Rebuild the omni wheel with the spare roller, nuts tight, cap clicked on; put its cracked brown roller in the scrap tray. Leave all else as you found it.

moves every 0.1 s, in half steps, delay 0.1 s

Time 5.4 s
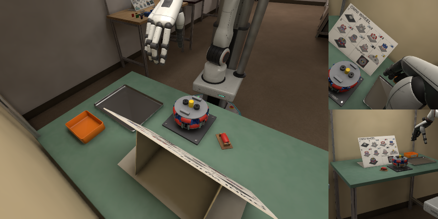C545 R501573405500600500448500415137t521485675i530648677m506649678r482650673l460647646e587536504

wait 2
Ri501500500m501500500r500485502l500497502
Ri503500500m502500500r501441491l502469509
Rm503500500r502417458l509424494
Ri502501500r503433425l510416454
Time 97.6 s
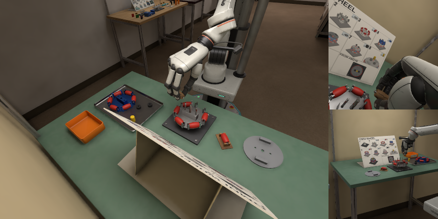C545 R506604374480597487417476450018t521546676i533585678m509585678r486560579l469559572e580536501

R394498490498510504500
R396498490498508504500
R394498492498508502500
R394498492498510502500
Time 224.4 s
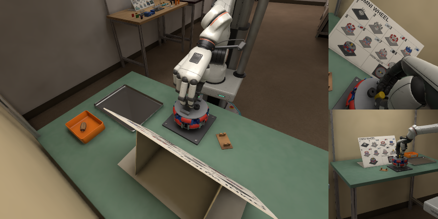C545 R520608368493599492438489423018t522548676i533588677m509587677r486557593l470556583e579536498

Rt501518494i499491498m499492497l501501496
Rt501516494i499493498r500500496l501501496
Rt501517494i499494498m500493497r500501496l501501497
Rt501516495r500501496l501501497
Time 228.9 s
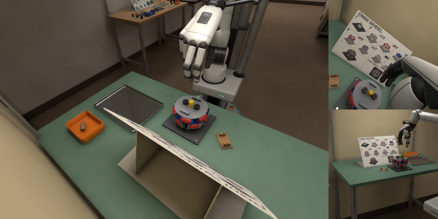C545 R527580377500600500438500422080t521516676i534617678m509617678r486557594l469556584e581536501

hold
R500498502
done
